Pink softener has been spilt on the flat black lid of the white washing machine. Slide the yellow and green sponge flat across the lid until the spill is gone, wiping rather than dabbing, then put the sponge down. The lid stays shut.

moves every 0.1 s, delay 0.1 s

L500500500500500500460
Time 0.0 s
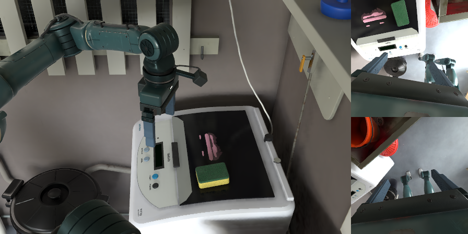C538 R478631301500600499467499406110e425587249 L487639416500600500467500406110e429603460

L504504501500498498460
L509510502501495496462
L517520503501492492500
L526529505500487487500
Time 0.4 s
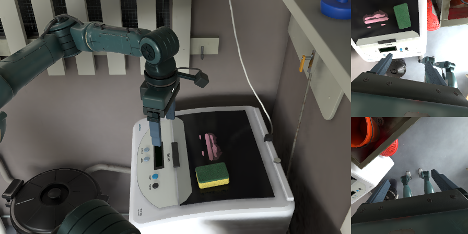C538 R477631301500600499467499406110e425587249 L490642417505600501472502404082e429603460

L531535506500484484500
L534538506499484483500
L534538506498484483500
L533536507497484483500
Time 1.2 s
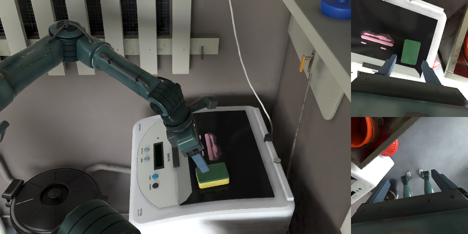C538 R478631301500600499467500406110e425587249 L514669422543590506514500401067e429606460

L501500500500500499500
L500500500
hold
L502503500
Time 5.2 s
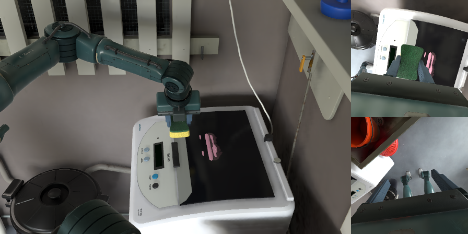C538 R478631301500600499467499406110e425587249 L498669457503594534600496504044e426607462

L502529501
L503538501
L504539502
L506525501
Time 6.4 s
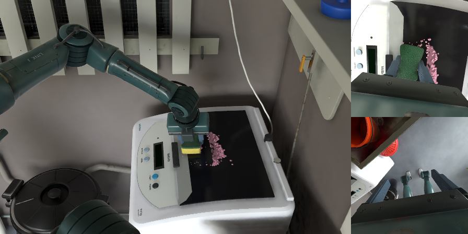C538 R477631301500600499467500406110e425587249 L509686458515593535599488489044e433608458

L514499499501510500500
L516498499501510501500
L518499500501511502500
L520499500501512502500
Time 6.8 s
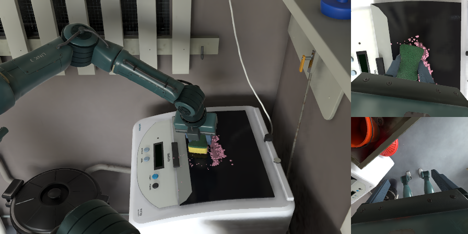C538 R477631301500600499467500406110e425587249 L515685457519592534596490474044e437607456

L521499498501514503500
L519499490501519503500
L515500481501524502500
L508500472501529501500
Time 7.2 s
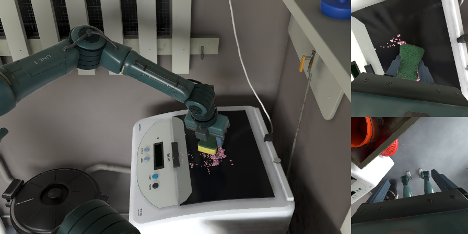C538 R477631301500600499467500406110e425587249 L524684455523593530587494451044e442606452

L502501465501532500500
L492502466502531499500
L483503469502530499500
L476504473502528499500
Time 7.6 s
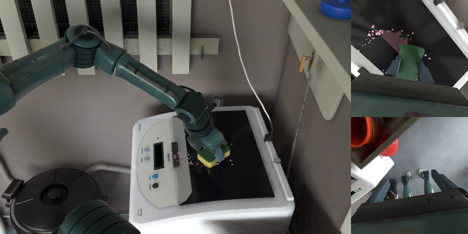C538 R477631301500600499467500406110e425587249 L523684441535591520556496418044e439607455

L471505478502525499500
L468505481502523499500
L468504482502522498500
L475504487501517498500
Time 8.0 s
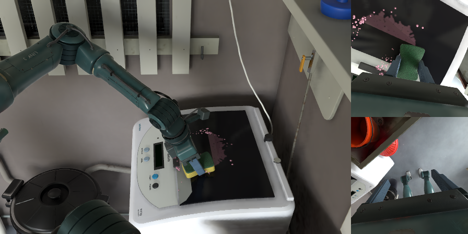C538 R477631301500600499467500406110e425587249 L510686431543590509522499403044e428608461

L484503494501512499500
L496501505501507500500
L504500514
L508500520
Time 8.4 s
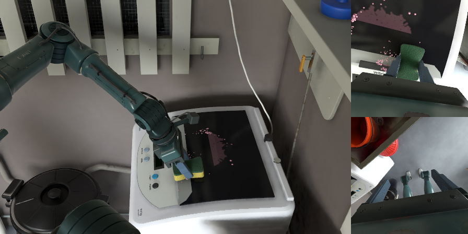C538 R477631301500600499467500406110e425587249 L506686431546589503507500400044e420609464

L507500522e495503501
L503500523e492504501
L500500523e490505502
L499501522e491502503
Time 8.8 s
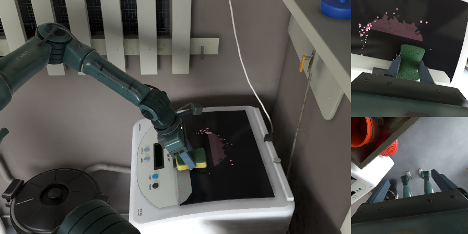C538 R477631301500600499467500406110e425588249 L508686440545589503507500400044e418610464

L498501522
L497501525
L497501527
L497501529
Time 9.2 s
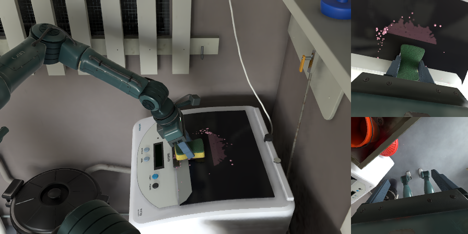C538 R477631301500600499467500406110e425587249 L507686450546589503507500400044e414611466

L497501530
L498501530
L501501531
L509499530
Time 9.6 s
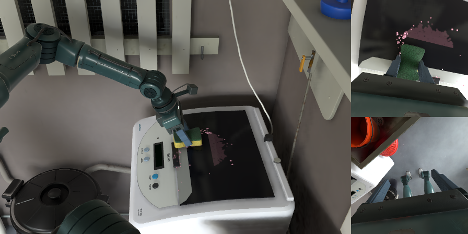C538 R477631301500600499467500406110e425587249 L506686463546589503507500400044e410611466

L517498529500500501500
L519498524
L516498518501500501500
L509499511
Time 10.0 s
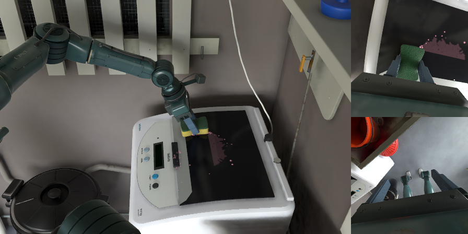C538 R477631301500600499467500406110e425587249 L512685474545589502507499400044e416610465

hold
hold
hold
L506501494
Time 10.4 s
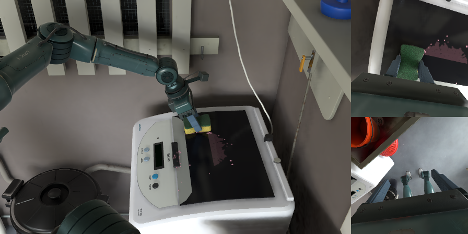C538 R477631301500600499467500406110e425587249 L514684476544590503507500400044e419610464

L511500487500500501500
L514499483500500502500
L516500483500500502500
L519500483500500502500
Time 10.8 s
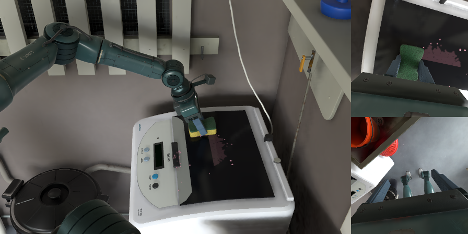C538 R477631301500600499467500406110e425587249 L518684471543590503507500400044e423609463

L521500482499500503500
L521501481499500503500
L520501478500500502500
L514501472
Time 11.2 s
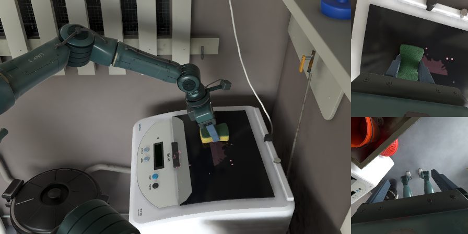C538 R477631301500600499467500406110e425587249 L527684463539592503507500400044e434608458

L508501467500500501500
L504501464
L503502463
Re500500500 L502502463e509495494
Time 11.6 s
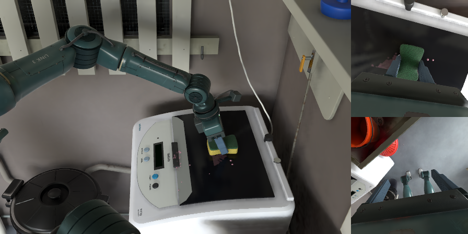C538 R477631301500600499467499406110e425587249 L531684448538592503507500400044e439607455

L500502465
L491502469499500499500
L479503476499500497500
L470504484500500496500
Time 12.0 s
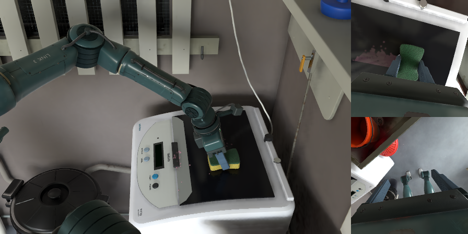C538 R478631301500600499467500406110e425587249 L529684434540592503507500400044e441606453

L468504493500500497500
L469504505500500498500
L471504515500500498500
L473504521
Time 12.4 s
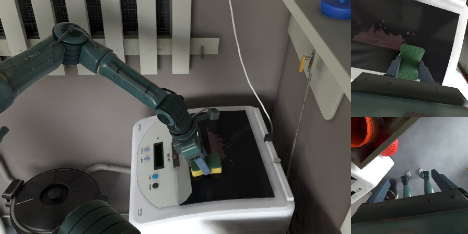C538 R477631301500600499467500406110e425587249 L516685433544590504507500400044e430608460

L477504523500501499500
L485503523
L493502522
L496502522
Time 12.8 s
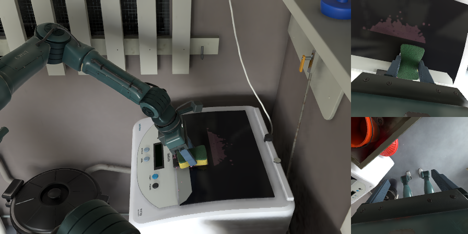C538 R477631301500600499467500406110e425587249 L508685442546589503506500400044e417610465

L497502521
L495502519
L494502515
L491502503
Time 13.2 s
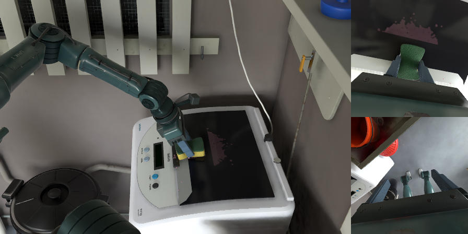C538 R477631301500600499467500406110e425587249 L507686450546589503506500400044e413610466

L489503491
L493502478
L498501469
L502501464
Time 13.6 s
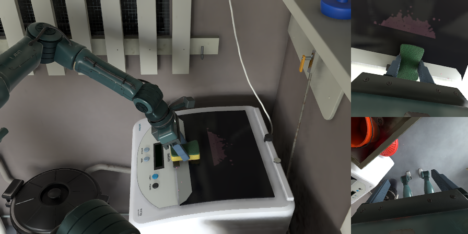C538 R477631301500600499467500406110e425587249 L504686445546589503507500400044e411611466

L503501463
L503501463
L503501463499500500500
L504501465
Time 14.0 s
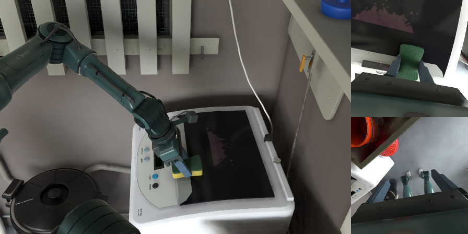C538 R477631301500600499467499406110e425587249 L505686429546589504507500400044e419609464

L507500470
L517498483500500501500
L527497496
L529496502500500501500
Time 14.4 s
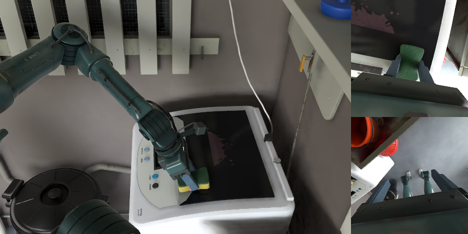C538 R477631301500600499467500406110e425587249 L510686419545589504507500400044e429608460

L525497503
L515498502
hold
hold
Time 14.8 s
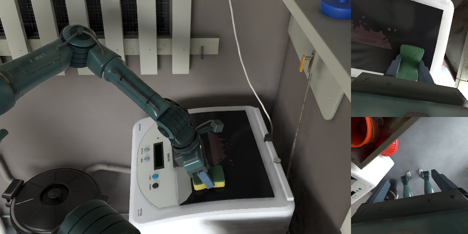C538 R477631301500600499467500406110e425587249 L519684420544590503507500400044e436608457

hold
L500500501500500500532
hold
L501500500
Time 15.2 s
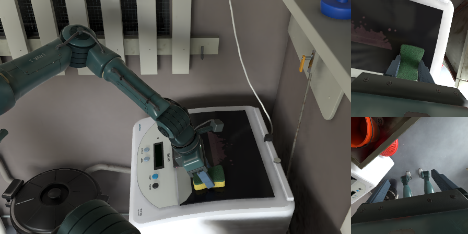C538 R477631301500600499467500406110e425587249 L519684420544590503507500400050e436608457

L500498500
L498492500
L497485500
L494477499
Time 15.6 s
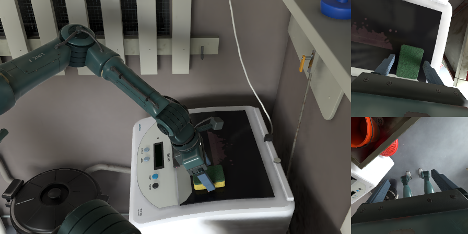C538 R478631301500600499467499406110e425587249 L518682420544590503507500400076e435608457

L492470499
L488464499
L484459499
L484459499
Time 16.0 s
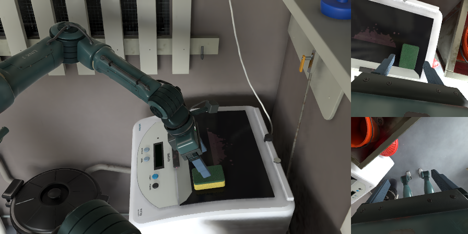C538 R478631301500600499467499406110e425587249 L514667420544590503507500400076e429607460

L485462499
L488471499
L492481500
L497491500
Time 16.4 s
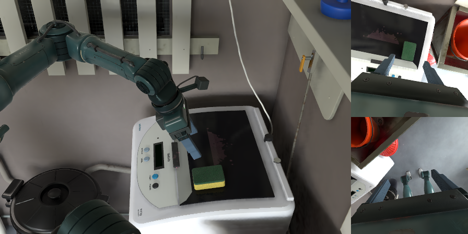C538 R477631301500600499467499406110e425587249 L507652420544590503507500400076e423607463

hold
hold
hold
hold
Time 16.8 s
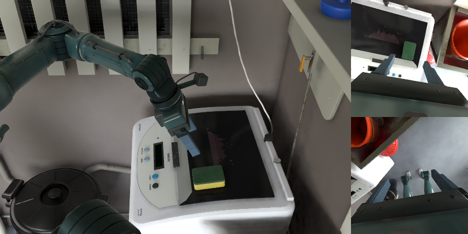C538 R477631301500600499467499406110e425587249 L507651420544590503507500400076e423607463

hold
hold
hold
hold
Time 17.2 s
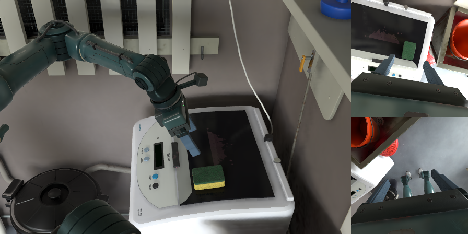C538 R477631301500600499467499406110e425587249 L507651420544590503507500400076e423607463

hold
hold
hold
hold
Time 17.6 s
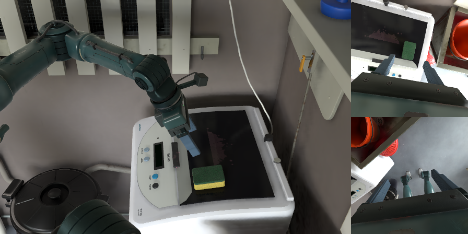C538 R477631301500600499467499406110e425587249 L507651420544590503507500400076e423607463

hold
hold
hold
hold
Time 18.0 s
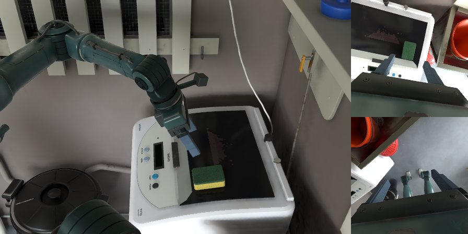C538 R477631301500600499467499406110e425587249 L507651420544590503507500400076e423607463

done
